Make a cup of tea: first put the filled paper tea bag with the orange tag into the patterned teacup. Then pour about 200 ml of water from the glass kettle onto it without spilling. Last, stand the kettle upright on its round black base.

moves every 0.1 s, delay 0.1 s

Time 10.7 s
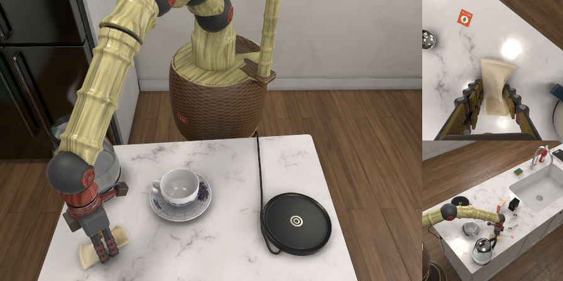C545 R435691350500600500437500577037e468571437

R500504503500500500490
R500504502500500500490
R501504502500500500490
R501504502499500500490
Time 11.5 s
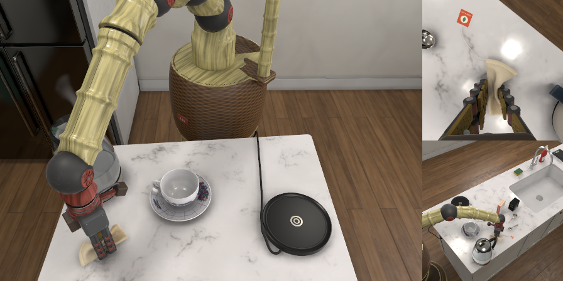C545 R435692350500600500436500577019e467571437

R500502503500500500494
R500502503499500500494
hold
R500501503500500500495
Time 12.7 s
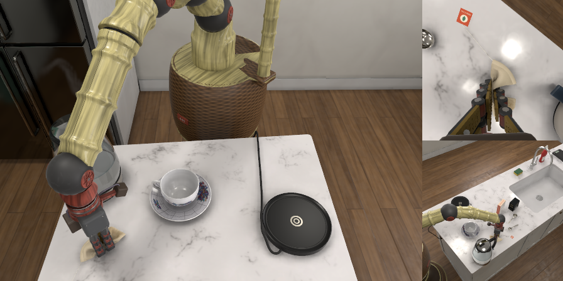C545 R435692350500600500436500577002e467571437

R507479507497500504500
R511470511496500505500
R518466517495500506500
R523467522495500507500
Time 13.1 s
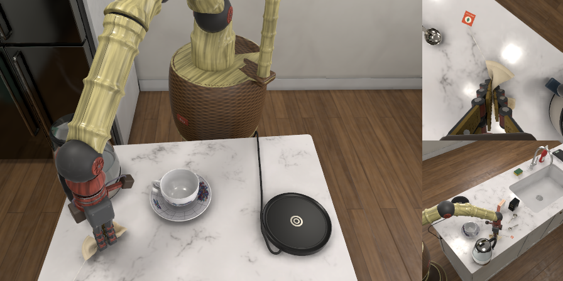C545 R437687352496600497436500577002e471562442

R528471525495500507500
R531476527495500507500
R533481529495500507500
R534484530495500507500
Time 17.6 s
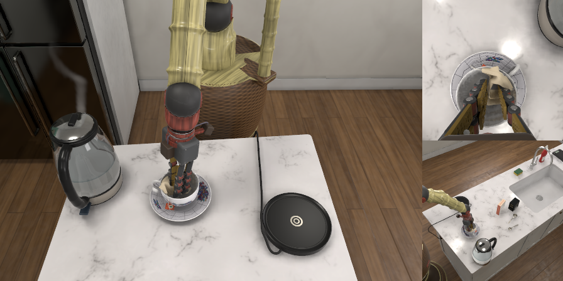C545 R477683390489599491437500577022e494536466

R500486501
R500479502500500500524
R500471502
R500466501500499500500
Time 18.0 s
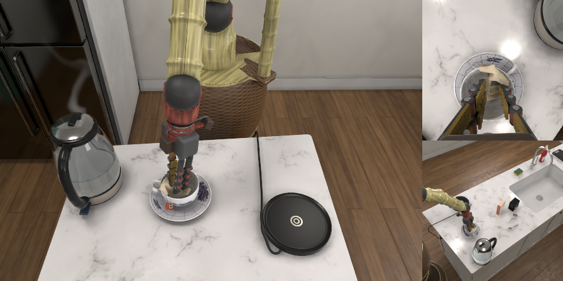C545 R477678390489599491437500577026e494534469

R499465501501497501500
R499467501503494501500
R497473500505490502500
R496479499507487503500
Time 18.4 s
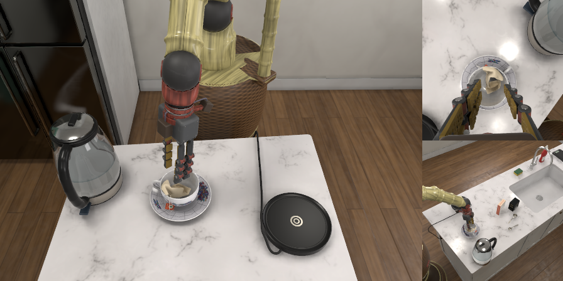C545 R477665391489599492433498574046e495528476

R494486500508485503500
R492487498508484504500
R491489499508484504500
R490490498508483504500
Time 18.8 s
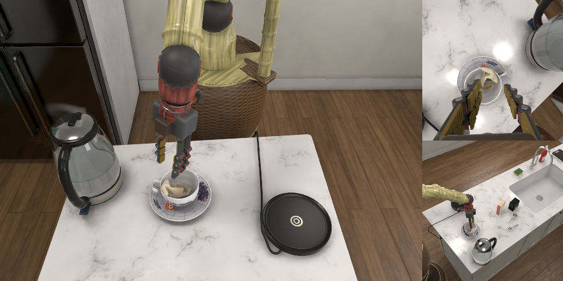C545 R474658389484599501418486556046e495528475

R489491498508483503500
R488492498508484503500
R488493497508484504500
R488494497508483504500
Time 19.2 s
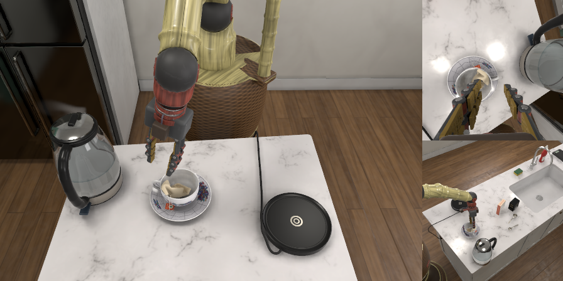C545 R470655388479597508408478532046e495530471

R488494497508483504500
R487493497507484504500
R488494497507484504500
R488494497508483504500
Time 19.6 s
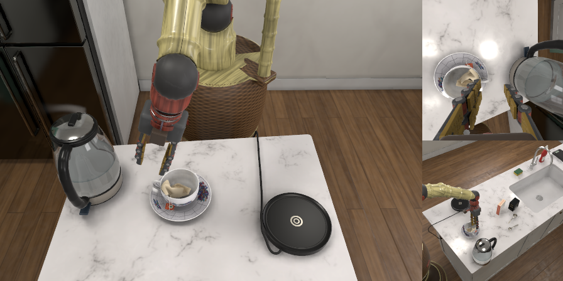C545 R464653385471595513405470506046e494532467

R487495497508483504500
R487495496508483504500
R487495496508484503500
R488496497508484503500
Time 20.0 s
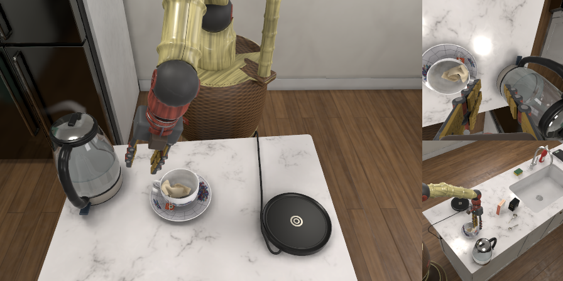C545 R459651383463591516408466479046e494534464

R487495497507483504500
R487495497507483504500
R487495497508483504500
R487496496508484504500
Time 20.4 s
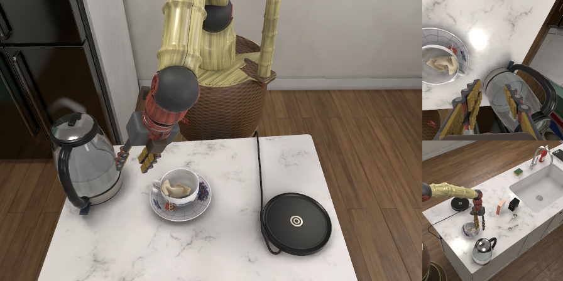C545 R454650381456588516417466456046e494536461

R487496496508483504500
R487495496507483504500
R488495497507483504500
R488495497508484504500
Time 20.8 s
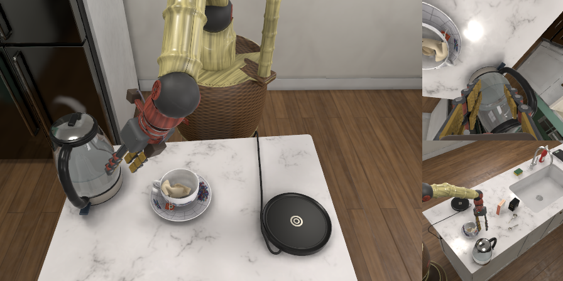C545 R448649378446583514434469431046e494537460

R487495496508484503500
R487495496507483503500
R487495496507483504500
R488495497508483504500
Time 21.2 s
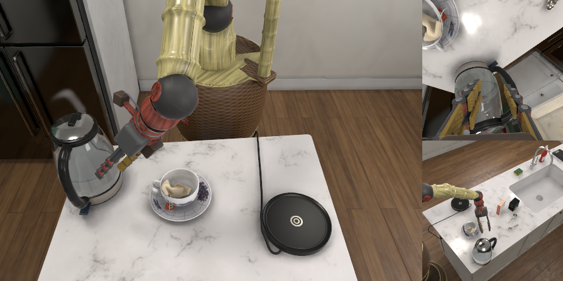C545 R443648376440579509455475414046e494537459

R488494496508483504500
R487494496508483504500
R487494497507484504500
R488494497507484503500
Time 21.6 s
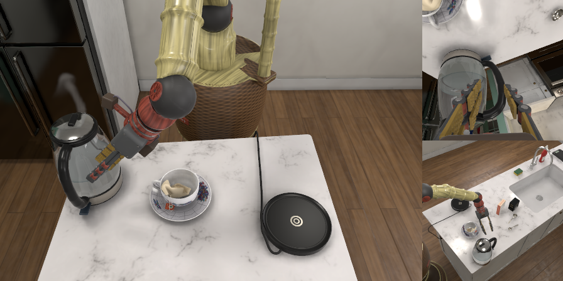C545 R437646374434575503478485404046e494537460

R489494497507485503500
R491495498506487503500
R494497499504491502500
R496497500502494501500
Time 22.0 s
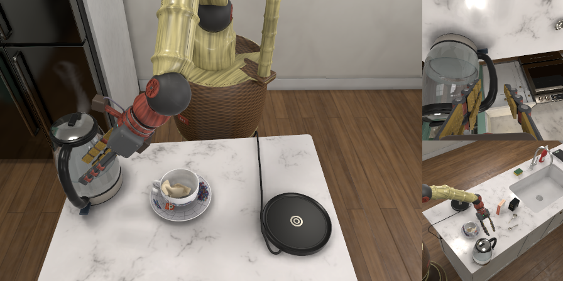C545 R433645372431572497497493400046e493536462

hold
hold
hold
R497501501
R492506501
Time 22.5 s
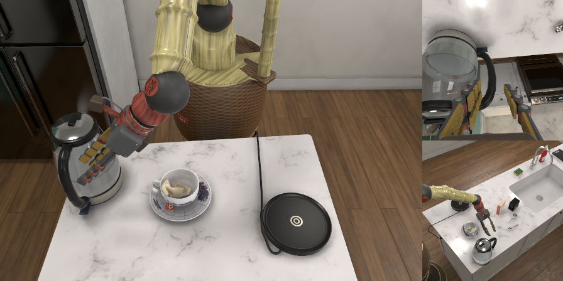C545 R432644372431572494502495400046e492535462

R485513501
R480518501
R478520501
R478520500
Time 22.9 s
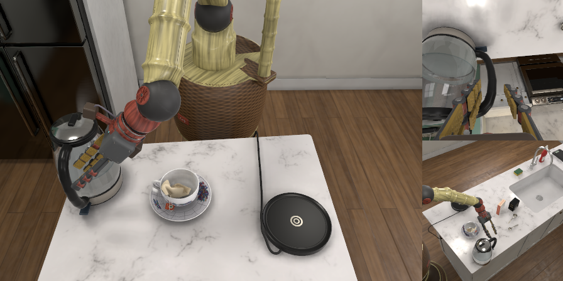C545 R427650371431572495502495400046e489538459

R480519501
R482517502
R483516502
R483515502
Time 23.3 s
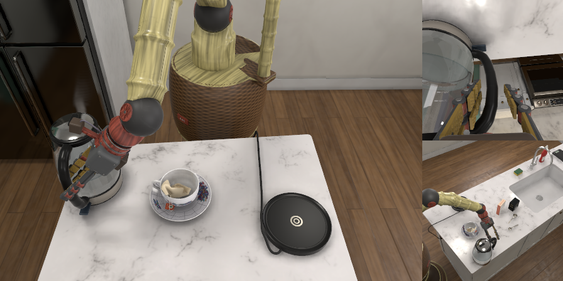C545 R418659371431572495502495400046e485543455

R484514502
R485513501
R489510501
R493506502
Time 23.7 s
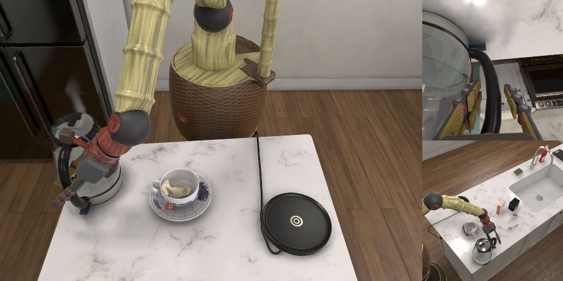C545 R411666371431572495502495400046e481547452

hold
hold
hold
R500499501500500500460
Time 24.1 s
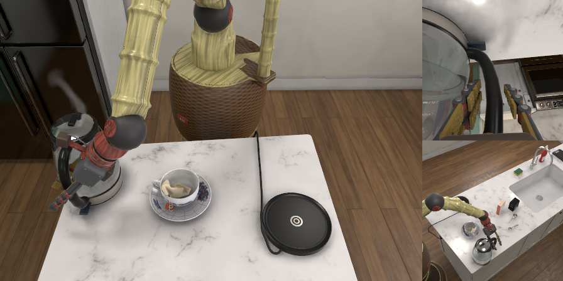C545 R409668371431572494502495400046e479548451

R500499501500500500460
R500498502500500500460
R500498502
R500498502
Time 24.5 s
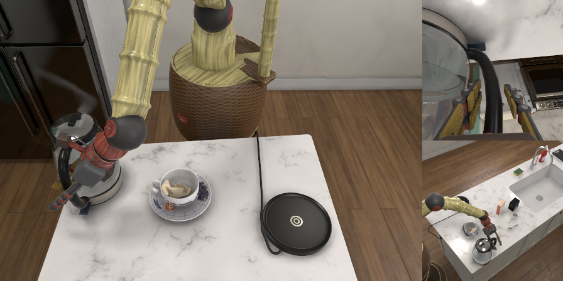C545 R409668371431572495502495400046e479548451

hold
hold
R500498501500500500460
R500498502500500500463
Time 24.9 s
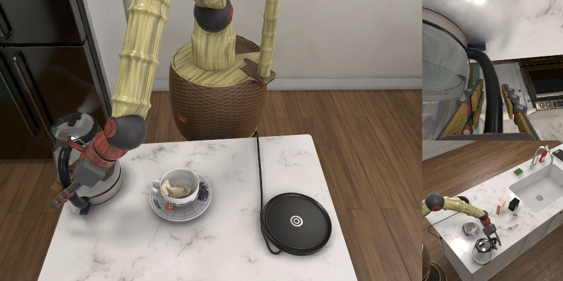C545 R409668371431572495502495400033e479548451

R500498502
hold
hold
hold
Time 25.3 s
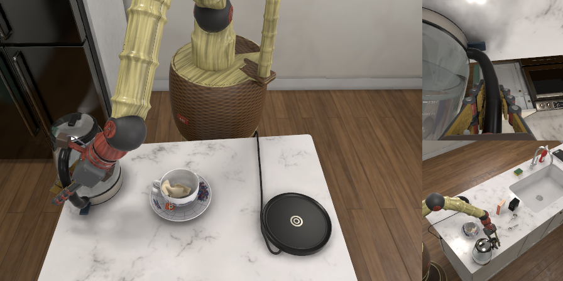C545 R409668370431572495502496400022e479548451

hold
hold
hold
R500496503498500500500
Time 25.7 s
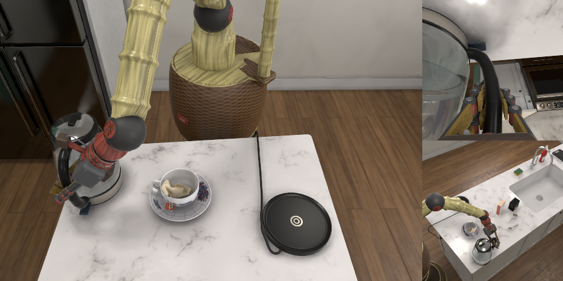C545 R409668370431572496502496400020e479549451

R500494504497500500500
R500491506495500500500
R500487508493500500500
R500484511491500500500
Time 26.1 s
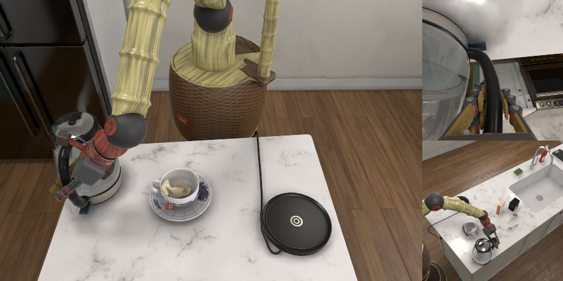C545 R409667371431572494502494400019e480547452

R500481513489500500500
R500480515488500500500
R500479517488500499500
R500479518488500499500
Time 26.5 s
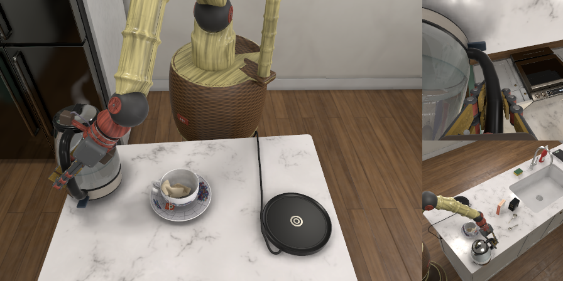C545 R409661375430570485502481402018e481541461

R500480518488500500500
R500480519489500500500e502487523
R500481519489500499500e502487522
R500482518490500499500
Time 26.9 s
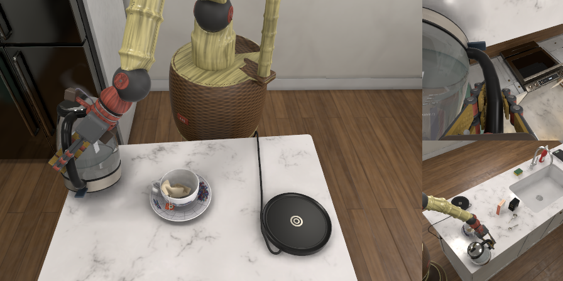C545 R409653383431566471503462408018e482534473

R500483517491500499500
R501483515493500499500
R501482512494500499500
R500480509496501500500
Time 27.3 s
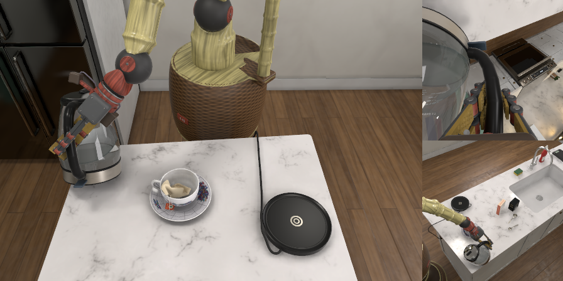C545 R409648389431562462503450414017e484530483

R500477507498501500500
R500476506
R500478506504500499500
R501477506
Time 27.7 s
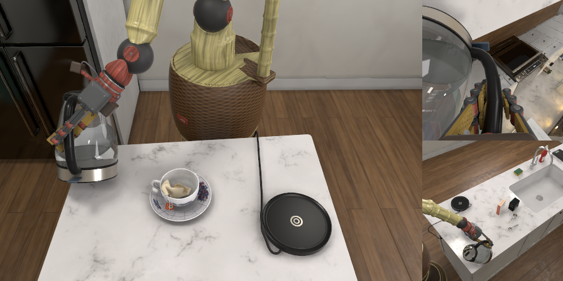C545 R409642390431558457503443418019e486528490

R501480505
R501484504
R501491504
hold
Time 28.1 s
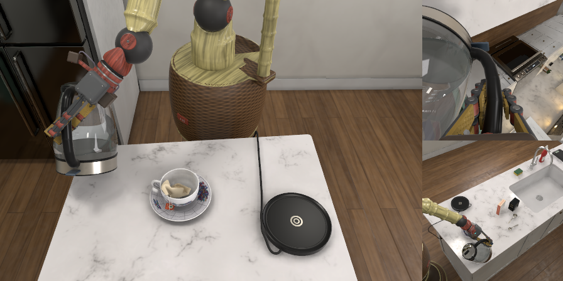C545 R409637391431559457502443418018e487526493

R500494503
hold
R500495504507500499500
R501495505508500498500
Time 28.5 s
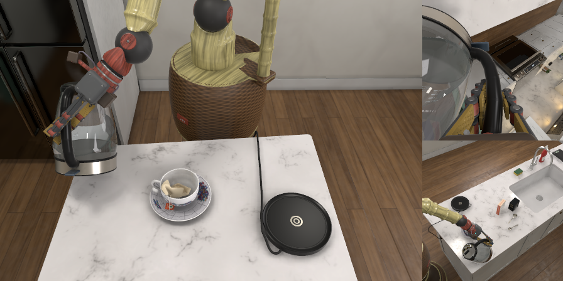C545 R409636391431558457503443418018e487525494

R501495504507500498500
hold
hold
hold
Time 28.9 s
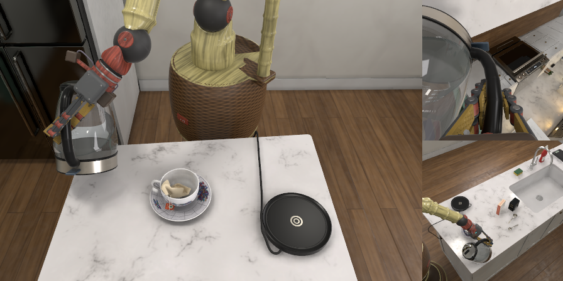C545 R409636391432560458502445417018e487525493

R500495505506500499500
R501495504506501499500
R502496503
R503496501505503499500
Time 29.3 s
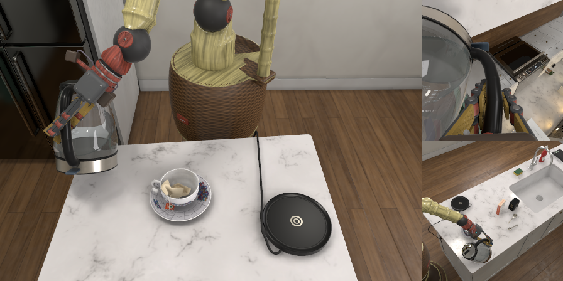C545 R409636391431560459502446416018e487525493

R504495499504505499500
R506493497503506500500
R508493496503507500500
R509494495503509500500
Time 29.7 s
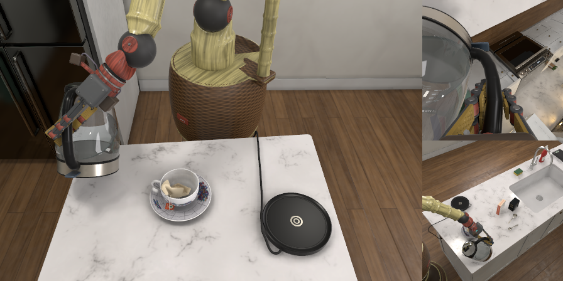C545 R410636389429559463497445417018e487525490

R510494494503510500500
R510494492502510500500
R510493491501511500500
R511493492501511499500
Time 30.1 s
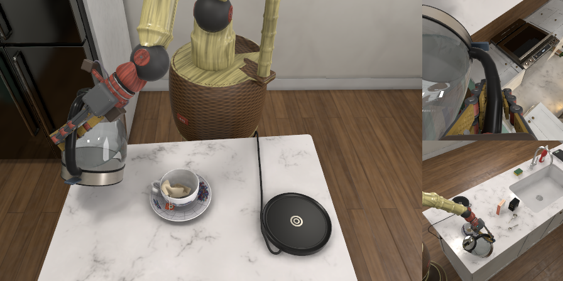C545 R414636385422556472487442419018e489528483

R511493493502511499500
R511492492501510499500
R510492492501510499500
R510493492500510499500
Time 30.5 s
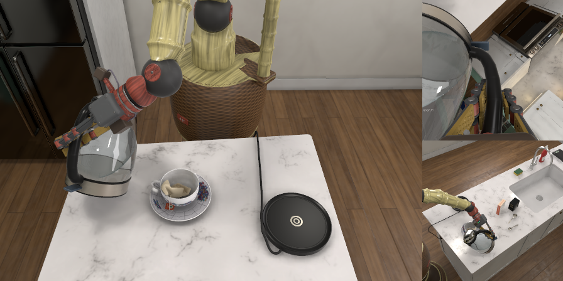C545 R419635380417553484475438425018e491531474

R511493492501511499500
R511493491501511499500
R511493491500510499500
R511493492499510499500
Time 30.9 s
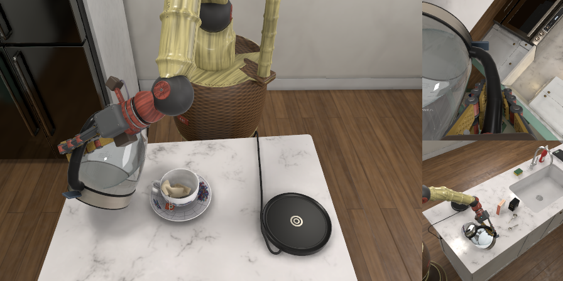C545 R423634375414551496465435432018e493536465

R511493493500510499500
R511492492500510498500
R511492491499510498500
R511492491499511498500
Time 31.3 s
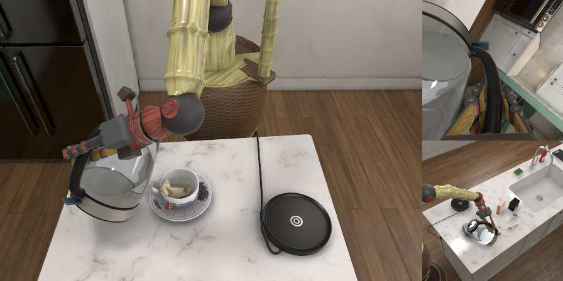C545 R427633371413548508457432441017e495542457

R511493491499511499500
R510493491498510499500
R510495493498509499500
R510496495498508499500
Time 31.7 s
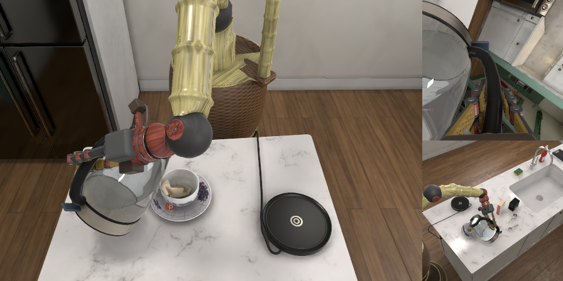C545 R431633366414546520450428451017e497549448

R509498497498506499500
R508499499499504498500
R506499500499503498500
R505498501
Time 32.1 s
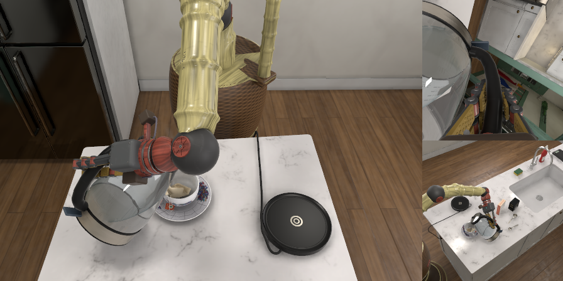C545 R435635364414545526449425458017e498554442

R503498502
R502497503499500496500
R502495502498500495500
hold
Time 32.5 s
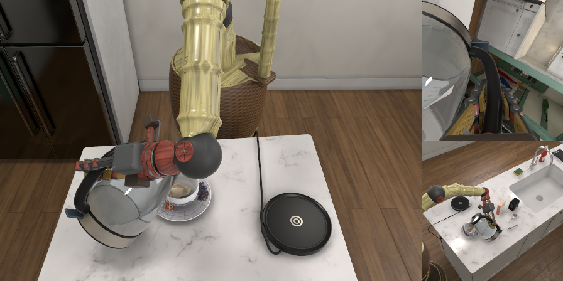C545 R435636364414544525449424460017e498556442

R501494502499501495500
hold
R501494502
hold
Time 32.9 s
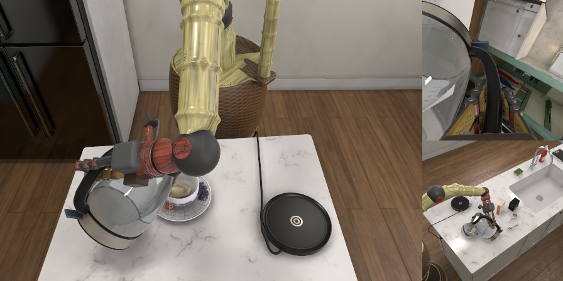C545 R435636364415546525448424461017e498555442

hold
R502494502499500496500
hold
hold
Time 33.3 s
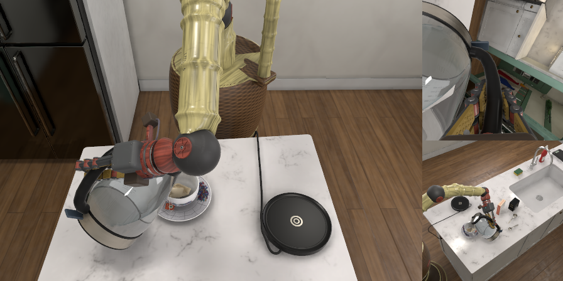C545 R435636364415546525448424462017e498555442

hold
hold
hold
hold
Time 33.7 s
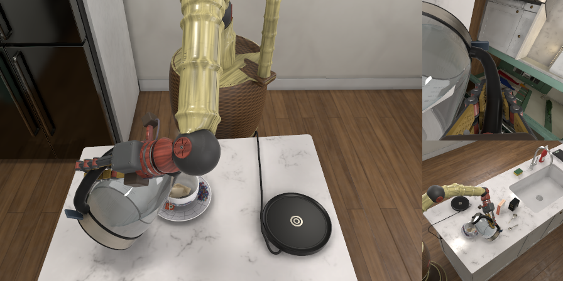C545 R435636364415546525448424462017e498555442

hold
hold
hold
hold
